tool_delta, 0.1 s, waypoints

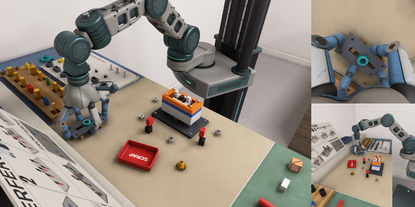R -207 516 578, 0 100 0, -69 0 -73, 118, tips 0 -69 157, 35 0 158, 0 68 158, -36 0 158. Base. Camera 537, 2 60 80, 100 -3 0

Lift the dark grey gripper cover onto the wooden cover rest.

R500500500500500500507t500495500i505500500m500505500r495500500 B501500499
